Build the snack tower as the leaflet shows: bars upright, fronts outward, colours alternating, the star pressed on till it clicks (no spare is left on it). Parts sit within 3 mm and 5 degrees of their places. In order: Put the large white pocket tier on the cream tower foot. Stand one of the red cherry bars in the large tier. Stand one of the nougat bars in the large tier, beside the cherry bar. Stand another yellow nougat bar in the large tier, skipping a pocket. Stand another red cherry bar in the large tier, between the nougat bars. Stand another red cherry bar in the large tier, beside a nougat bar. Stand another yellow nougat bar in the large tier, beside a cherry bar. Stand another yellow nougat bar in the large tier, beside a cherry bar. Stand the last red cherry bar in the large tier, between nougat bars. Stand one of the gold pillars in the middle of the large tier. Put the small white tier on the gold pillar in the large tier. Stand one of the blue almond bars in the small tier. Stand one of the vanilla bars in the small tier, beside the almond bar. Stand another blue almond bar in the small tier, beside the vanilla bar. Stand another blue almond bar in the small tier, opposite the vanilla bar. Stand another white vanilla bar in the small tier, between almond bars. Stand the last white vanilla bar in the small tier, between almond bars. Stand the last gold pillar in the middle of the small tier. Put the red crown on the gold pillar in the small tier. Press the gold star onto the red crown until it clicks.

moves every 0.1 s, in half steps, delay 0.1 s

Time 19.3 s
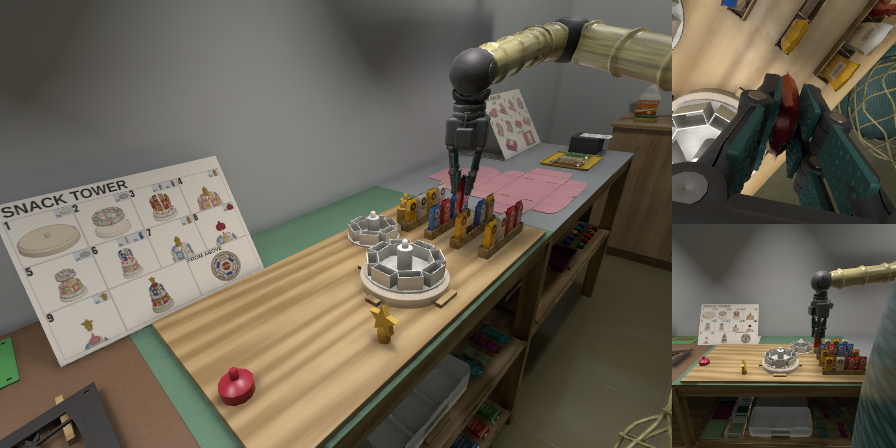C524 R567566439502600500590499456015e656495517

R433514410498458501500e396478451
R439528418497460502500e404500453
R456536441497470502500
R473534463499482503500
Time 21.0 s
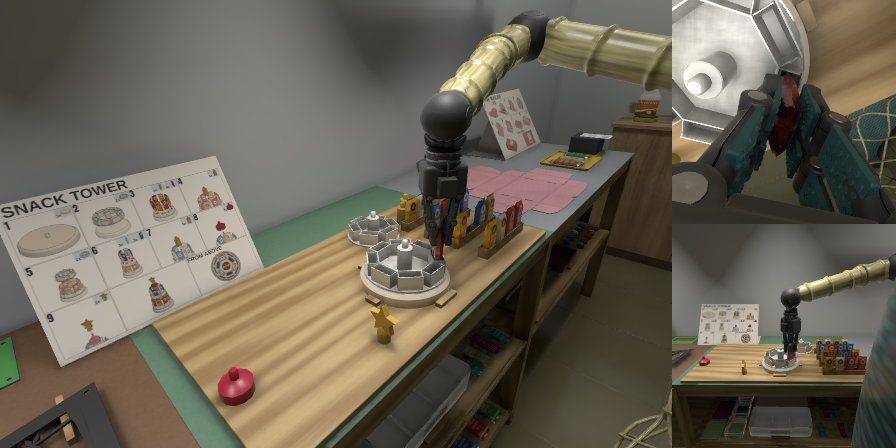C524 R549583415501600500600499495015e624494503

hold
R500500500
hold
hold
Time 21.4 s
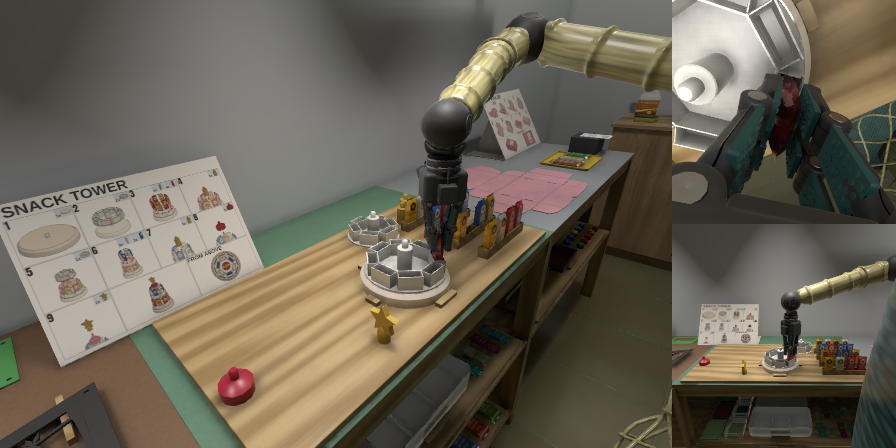C524 R549585415501600500600499495015e623494503

R499500498500500500511
hold
hold
R502500499
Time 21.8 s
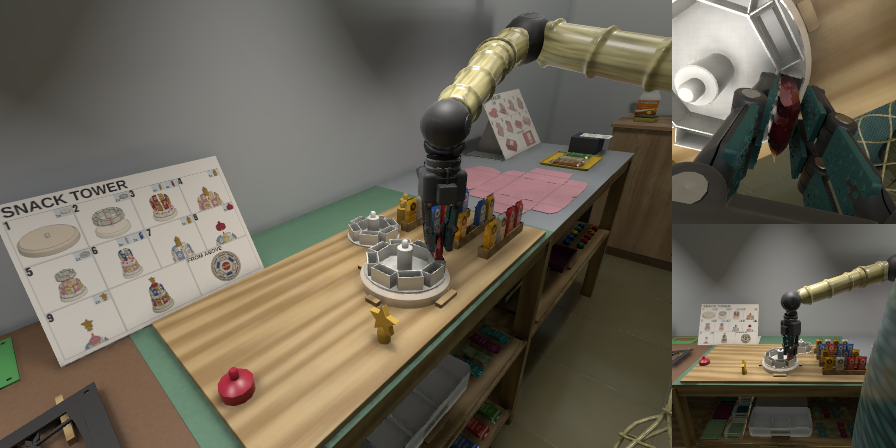C524 R549586415501600500600499495027e623494503

R502492499
R500476500
R500456500e507488500
R502436499e514480503
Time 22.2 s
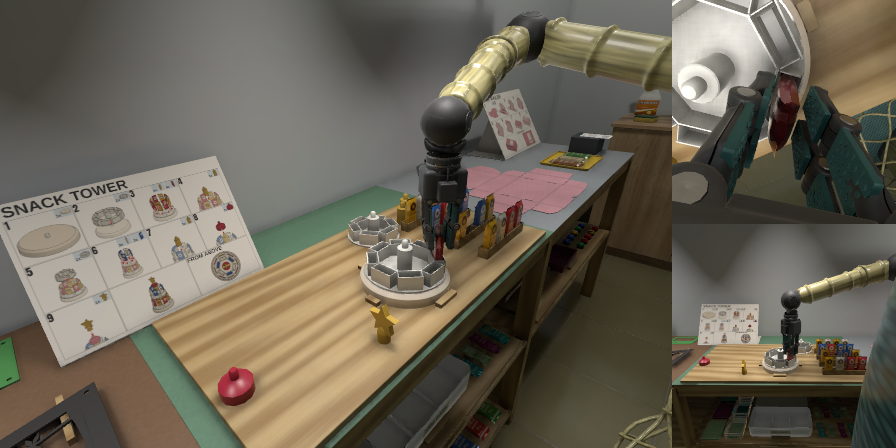C524 R549583415501600500600499495026e624493503

R511436505500506500508e523476506
R527456516500516500500e536482515
R552478531502530499500e556496530
R573492545502544499500e576512543
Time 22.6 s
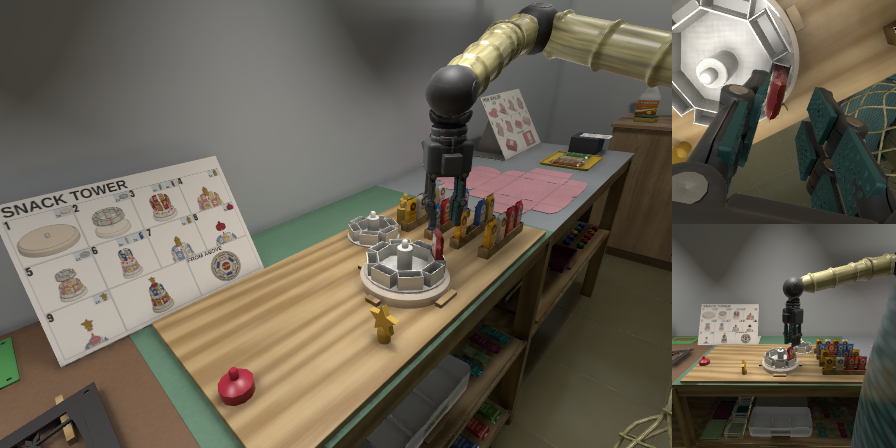C524 R552571417501600500599499489034e630489505

R587498555500552500500
R594502558499554498500
R594512555501554497500
R590530553502552499500e602550538
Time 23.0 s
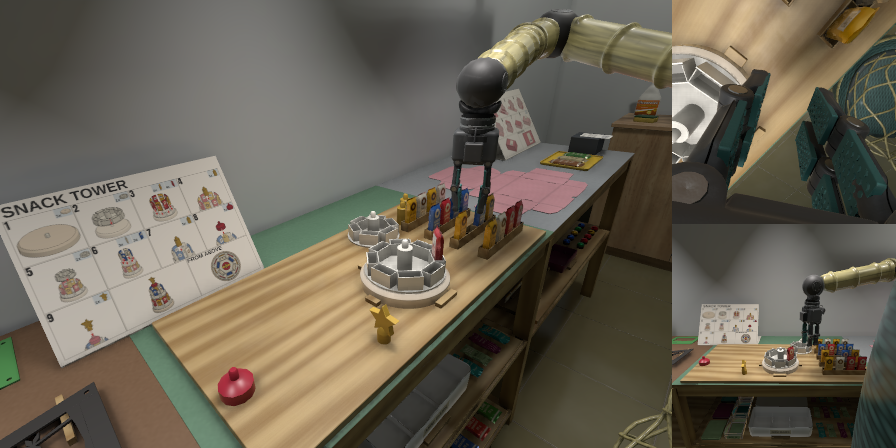C524 R570570428501600499589499454034e650493515

R575540544502544499500
R550540532501530497500
R527528516501516497500
R509514503
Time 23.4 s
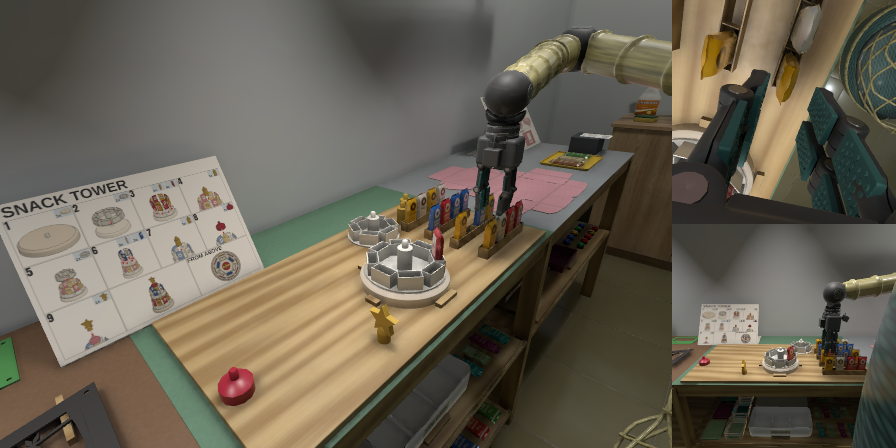C524 R587578438501600499570499428034e669503522

R502502499
hold
hold
R499520498
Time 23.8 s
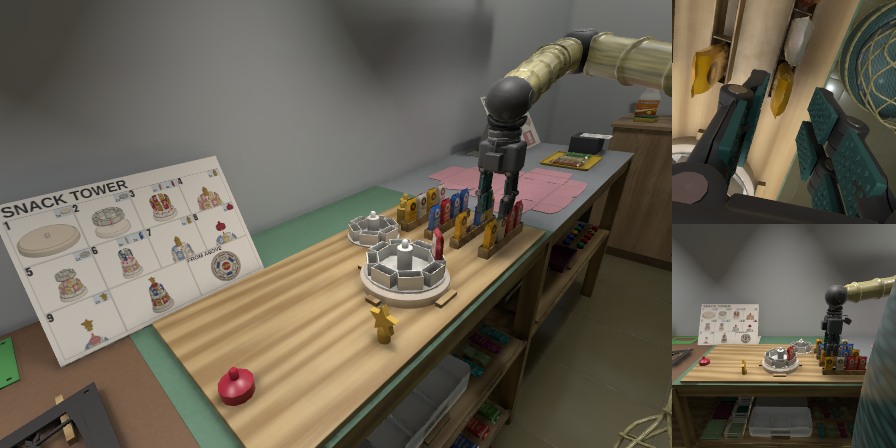C524 R588580438501600500568499426034e671504523

R497542499
R497552499
R499552498
R502542499
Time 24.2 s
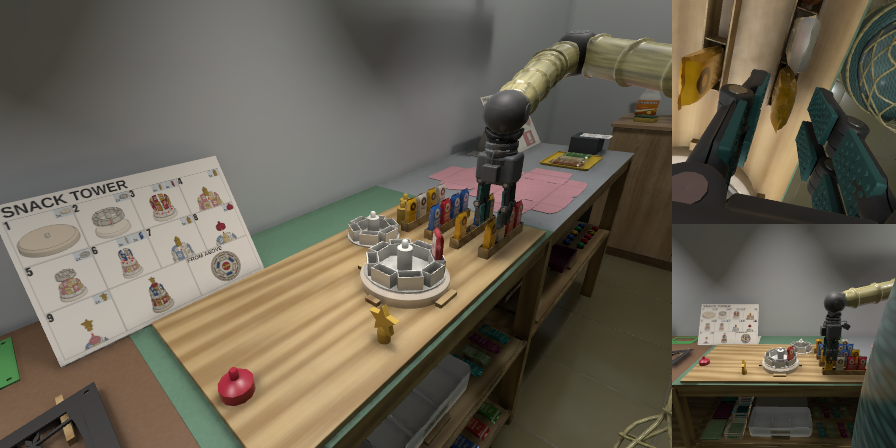C524 R587587438502600500568498426034e669505522

R502526499
R500512500e502510503
R500502500500500500474
hold
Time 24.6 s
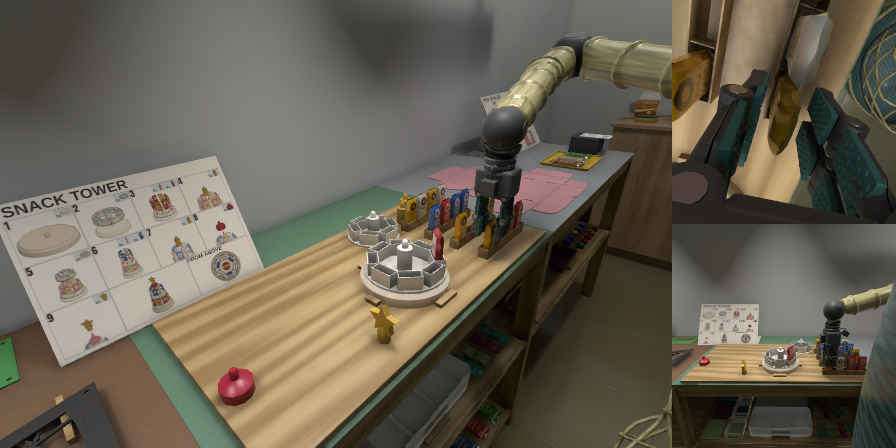C524 R588594438502600500568499426034e667507522

hold
R501500497
R501498497
R500482500
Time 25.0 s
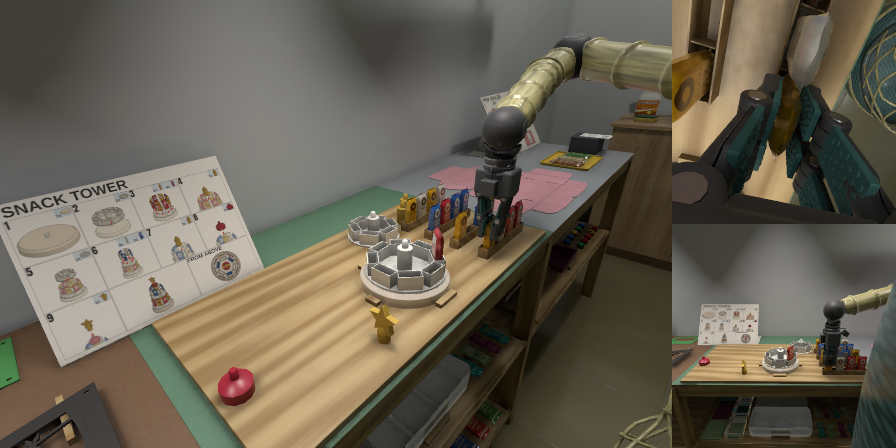C524 R587594438502600500568499426015e667507522

R500460500
R499426498
R498400497
R492388491e505470497
